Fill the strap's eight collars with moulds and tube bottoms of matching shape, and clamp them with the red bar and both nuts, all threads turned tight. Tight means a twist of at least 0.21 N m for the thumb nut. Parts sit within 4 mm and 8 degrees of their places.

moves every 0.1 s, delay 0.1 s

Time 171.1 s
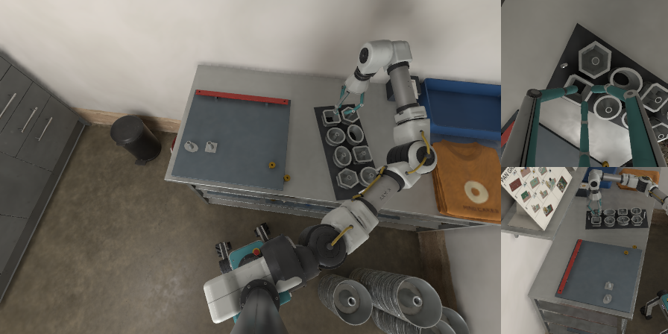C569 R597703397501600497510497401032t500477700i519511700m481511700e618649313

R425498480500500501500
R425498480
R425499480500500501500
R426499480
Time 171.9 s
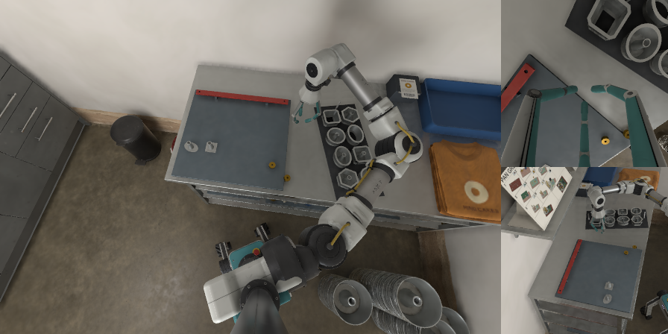C569 R552703385501600498511498401032t500477700i519511700m481511700e610649322

R425498481501500501500e468498525
R426498481
R426499480
R426499480
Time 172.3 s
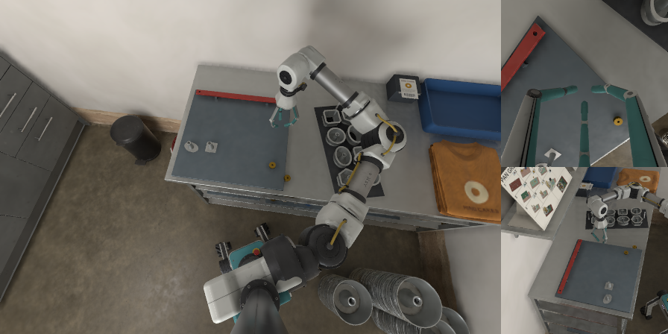C569 R529702380501600499511499401032t500477700i519511700m481511700e600648331

R426499480500499500500
R426498481
R426498481
R426498481
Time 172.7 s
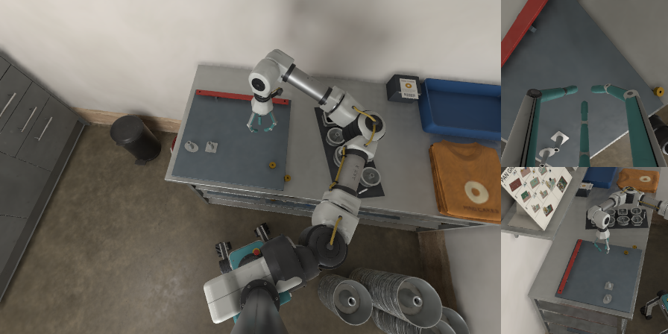C569 R507702374501600499512499401032t500477700i519511700m481511700e585648339

R426499480501500501500e445497517
R426499480
R426499480
R426498481
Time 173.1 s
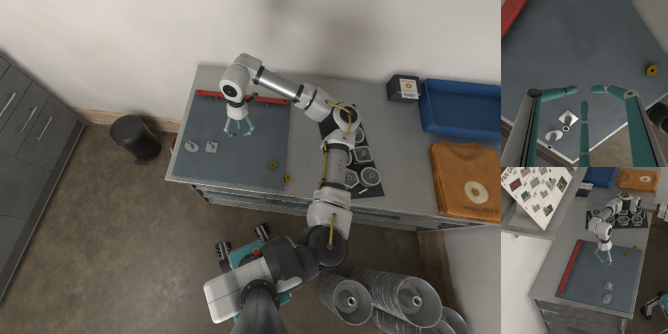C569 R484703369501600499512499401032t500477700i519511700m481511700e567647345

R429499482
R436500483501499501500
R450506486
R466511490
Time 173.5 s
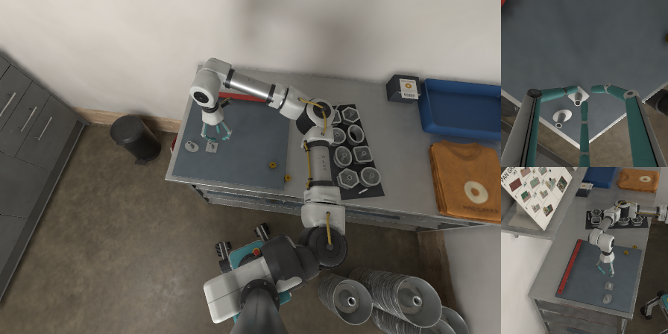C569 R462703364500600499512499401032t500477700i519511700m481511700e548646348

R481511494
hold
hold
R499500498
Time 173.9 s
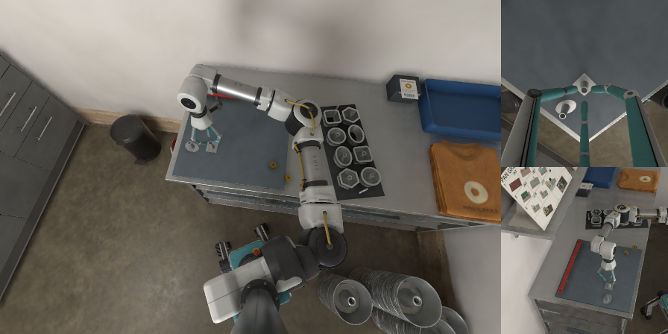C569 R454706362500600500513500401032t500477700i519511700m481511700e541647348

hold
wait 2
R500510499
R500521499
R500528499
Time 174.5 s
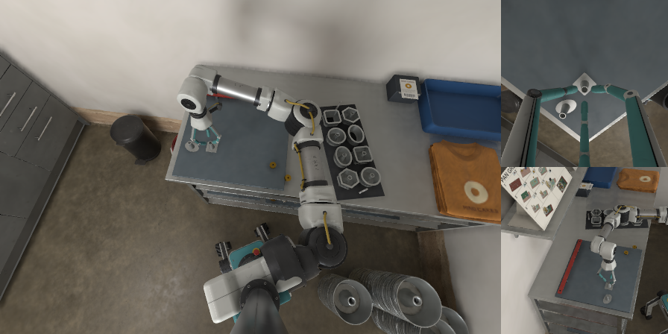C569 R454706362499600500513500401032t500477700i519511700m481511700e541648348

R500528499
R500518498
R500510498
hold
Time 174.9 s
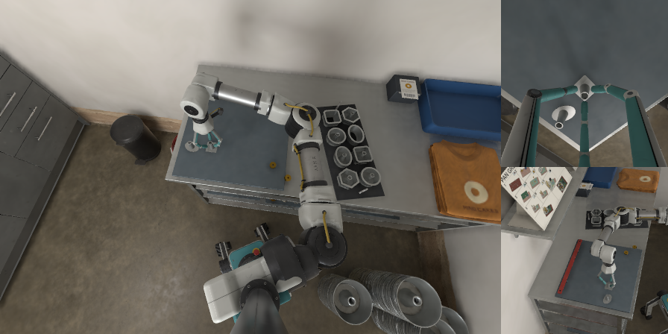C569 R454715362500600500513500401032t500477700i519511700m481511700e542652348

Rt500504500i496498500m503499500
Rt500506500i495497500m505497500
Rt500506500i495497500
Rt500506500i495497500m504497500
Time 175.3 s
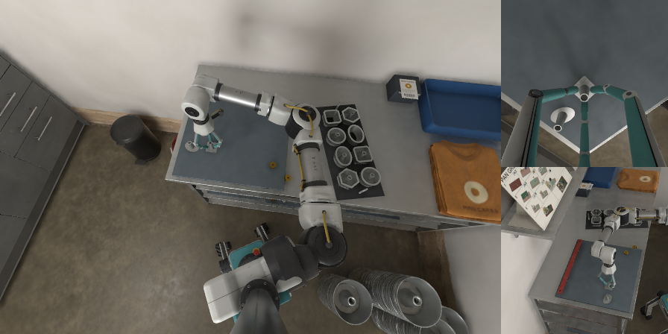C569 R454716362500600500513500401025t500481700i516509700m483510700e542652348

Rt500506500i495497500m505497500
Rt500506500i495497500
Rt500504498i495497498m504498498
Rt500509496i488493494m511494495
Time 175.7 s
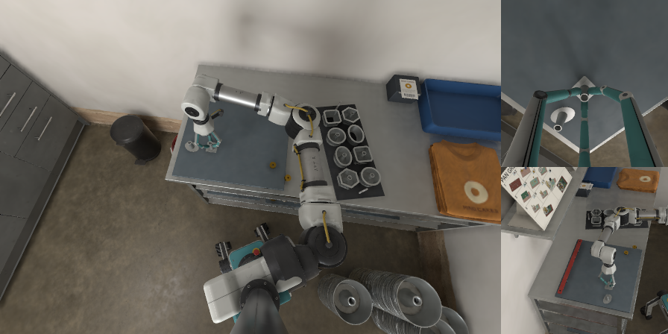C569 R454716362499600500513500401016t500486701i512507701m487508700e542652348

Rt500514494i481489491m518489492
Rt500515494i480488491m520488491
hold
hold
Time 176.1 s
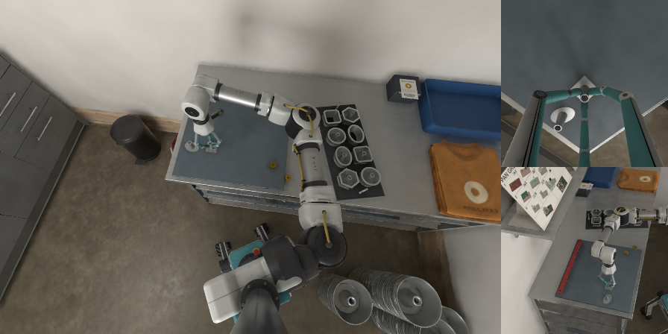C569 R454716362500600500513500401013t500488699i511507699m488507699e542652348

R499487498t500514495m519489492
R500474498
R502460499
R506453500500499499500
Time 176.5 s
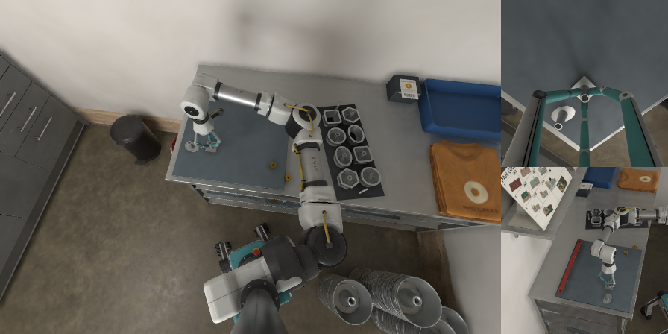C569 R454713361499600500513500401013t500488699i511507699m488507699e542651348

R517453503
R531458507500498499500
R547470511500497500500
R561482515500497500500
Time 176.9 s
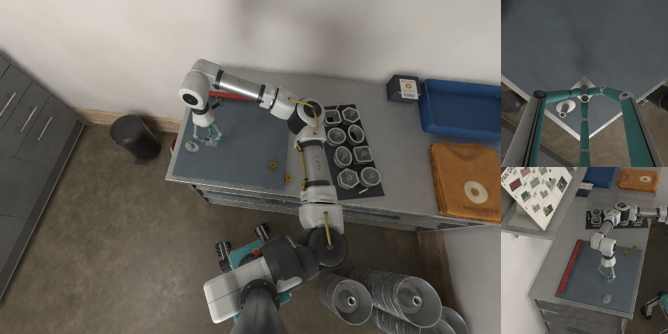C569 R458700363500600500514500401013t500488699i511507699m488507699e544645348

R569491517500497500500
R573496518500497500500
R573498517500496500500
R573499517
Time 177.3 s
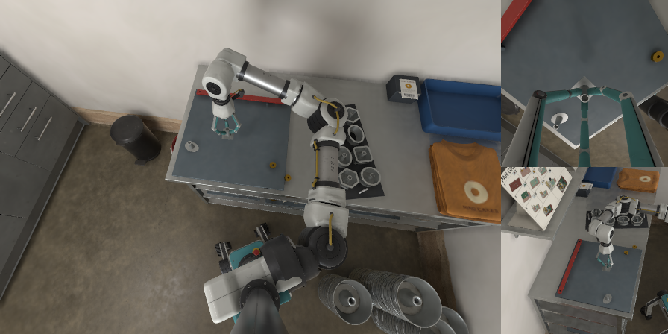C569 R478696368499600500517500401013t500488699i511507699m488507699e562644347

R573499517500496499500e559503482
R573499517e557501479
R574499518500497499500
R574498518500497499500
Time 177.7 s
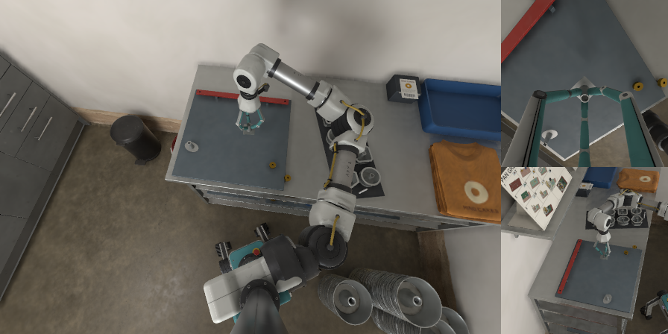C569 R500696374499600500521500402013t500488699i511507699m488507699e580645341

R574498518500496499500
R573498518
R573498518500497499500
R573499517500497499500
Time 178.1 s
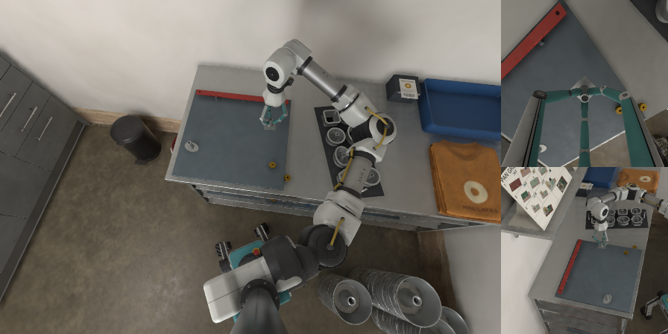C569 R523696380500600500524500403013t500488699i511507699m488507699e595646334

R574499517500496499500
R574499517i480489491m520488491
R574498518500496500500
R573498518
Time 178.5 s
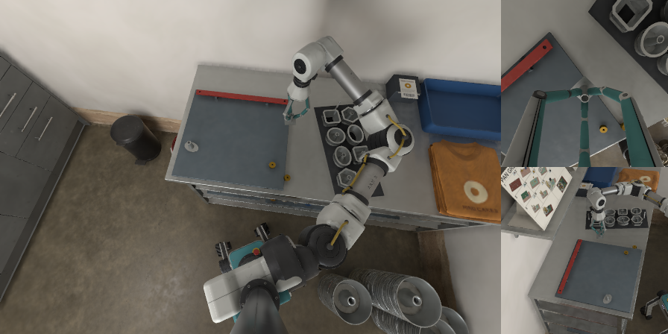C569 R546696386500600500528500404013t500488699i511507699m488507699e607647326

R573498518501497500500
R573499517501497499500
R574499517501496499500
R573500517t500513496
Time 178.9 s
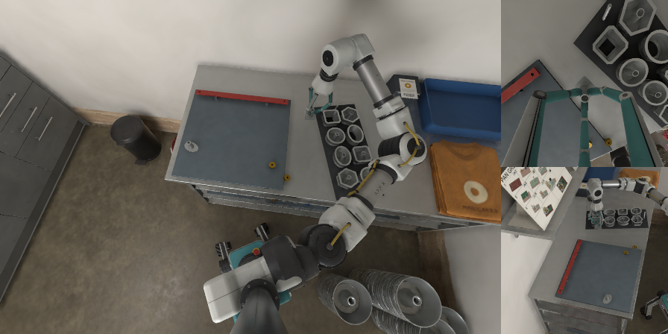C569 R568696392500600500531500405013t500488699i511507699m488507699e614648319

R566507516500497499500
R557515513500497499500
R539523509
R523526505
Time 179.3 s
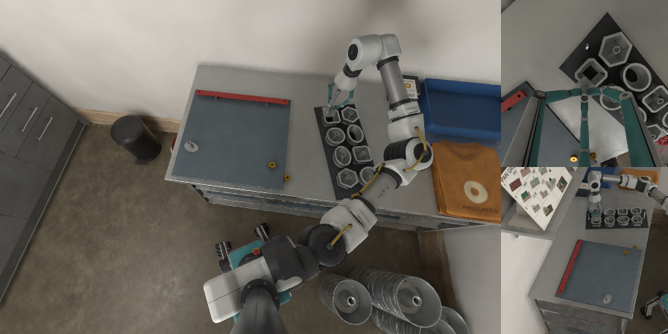C569 R589698398500600500534500406013t500488699i510507699m488507699e617648316

R510520501
Re502500498
R500503498501500500500
hold
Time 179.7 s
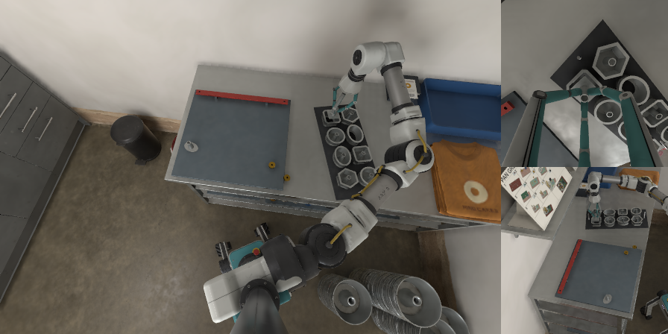C569 R595705399501600500535499406013t500488699i510507699m488507699e618650314

hold
hold
hold
R499507499
R499515500499499501500
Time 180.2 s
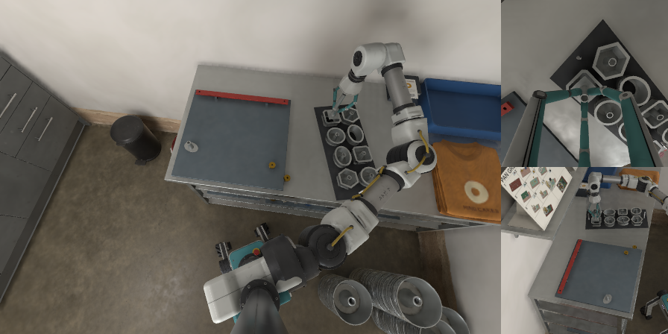C569 R595705399500600500535500406013t500488699i510507699m488507699e618649313

R499522500498498501500
R500524500496497502500
R499523500
R499521499t500510497i485492494m515492494
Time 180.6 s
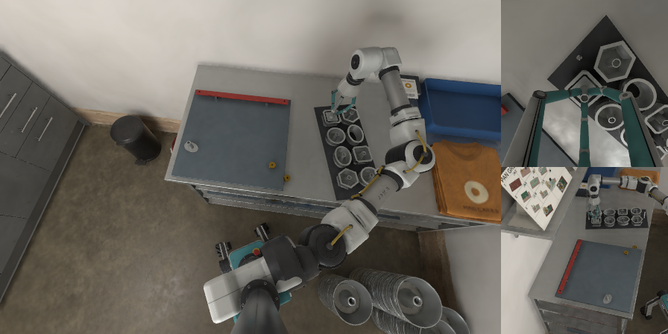C569 R595711399499600498537499407013t500488699i510507699m488507699e618650314

R499514499t500503499i495497498m505497498
R500507498t500499500i501500500m499500500
Rt500499500i501501500m499501500
Rt500498500i501501500m499501500
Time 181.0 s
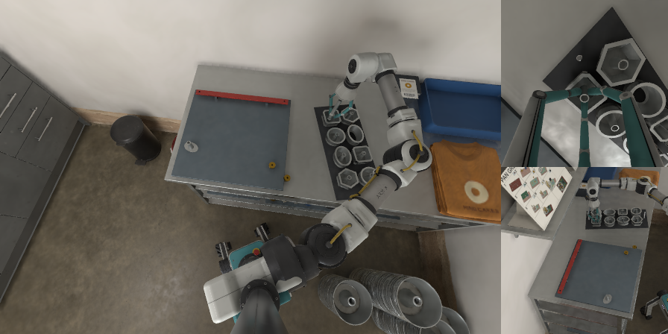C569 R595717399498600496538497408015t500486699i511507699m487507699e617651315

Rt500498500i502501500m498501500
Rt500497500i502501500m498501500
Ri503502500
Rt500498500
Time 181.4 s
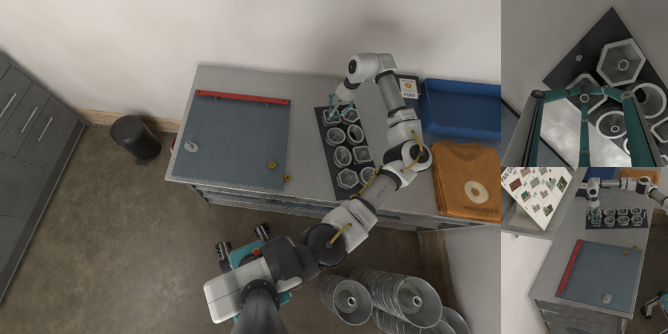C569 R595717399498600497538497408021t500484699i514508700m485509699e617651314

hold
Rt500499500i501500500
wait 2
R498487498t500498500i502501500m498501500
R496474498
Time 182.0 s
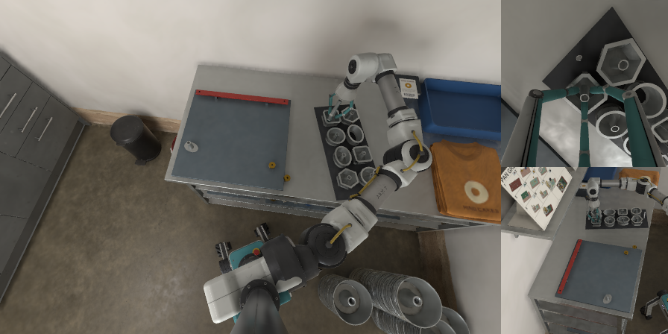C569 R595717399498600497538497408024t500481699i516510700m484509699e617651314

R488463496500501500500m499501500
R477460493t500498500i502501500m498501500
R460467489500502500500t500498500
R444476486500503500500
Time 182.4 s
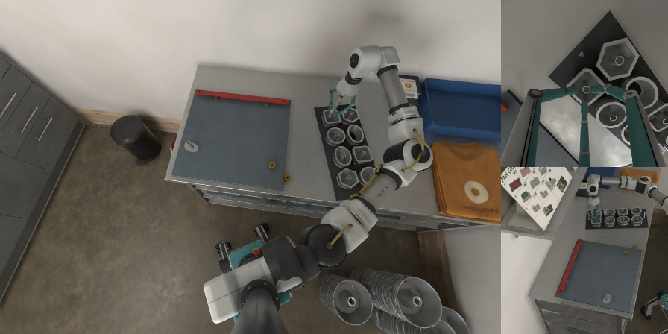C569 R593708399498600497537497407029t500479699i518511700m482510700e617650315

R433486484500504499500
R428493483500504499500
R426497482500504500500e485499515
R425498481501504500500
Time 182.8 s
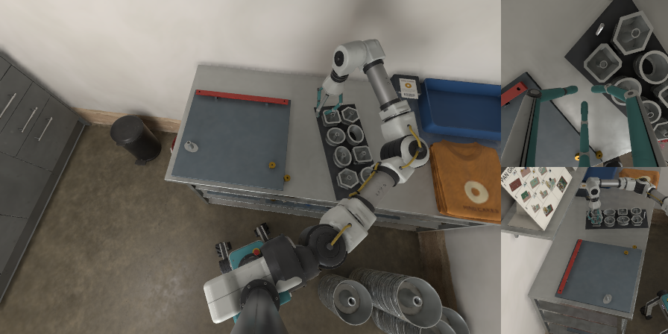C569 R575703395499600497534497406032t500478699i519511700m481511700e614649318

R425498481501505501500
R425498481500504500500
R425499482500504500500
R425499482500504500500
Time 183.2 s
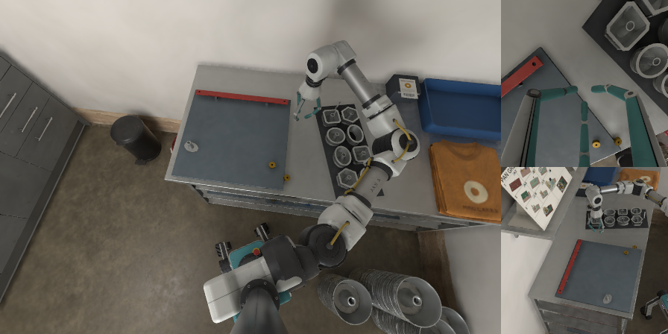C569 R552703390499600498530498404032t500478699i519511700m481511700e608649324

R425499481500504500500
R426498481500504501500e465498524
R426498481500504501500
R426498482501505501500
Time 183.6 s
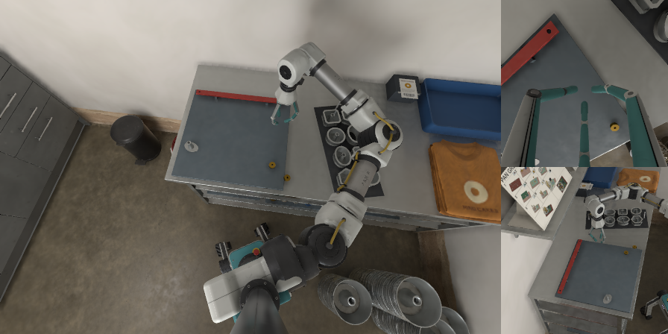C569 R529703384499600498526498403032t500478699i519511700m481511700e598649332

R426499481501505500500
R425498481501504500500
R425498481500504500500
R425498482500504500500
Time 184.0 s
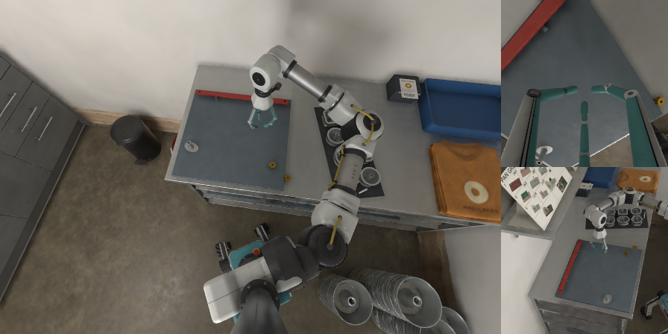C569 R506702379499600499521499402032t500478699i519511700m481511700e584647340

R426499482500504500500
R426499482501504500500
R426499481501504500500
R425498481501504500500
